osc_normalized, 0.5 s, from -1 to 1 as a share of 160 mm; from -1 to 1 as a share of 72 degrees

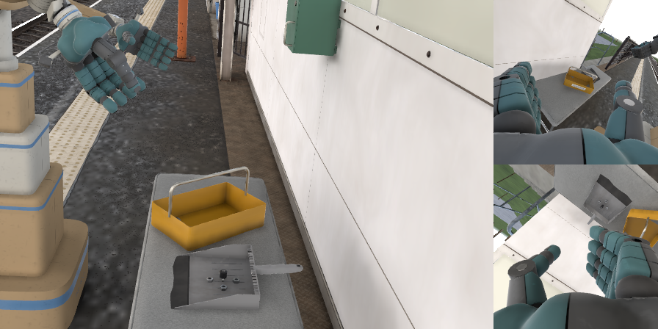R 465 -545 510, 68 -21 -71, -28 82 -51, 55, tips 0 -45 181, 43 36 184, 14 36 184, -14 36 184, -43 36 184. L 452 342 434, 61 -78 -17, -69 -62 38, 156, tips 0 97 180, 43 -93 183, 14 -93 183, -14 -93 183, -43 -93 183. Camera 607 -1820 841, 11 93 -36, 99 -8 9

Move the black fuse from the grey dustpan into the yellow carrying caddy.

[0.268, 0.008, 0.022, 0.372, -0.093, -0.307, 0.42, 0.000, 0.007, 0.000, 0.000, -0.012, 0.000, 0.000, -0.012, 0.000, 0.000, -0.012, 0.000, 0.000, -0.012, 0.000, 0.000, 0.000, 0.000, 0.000, 0.000, 0.000, -1.00, 0.000, 0.000, 0.000, 0.000, 0.000, 0.000, 0.000, 0.000, 0.000, 0.000, 0.000, 0.000, 0.000, 0.000, 0.000]
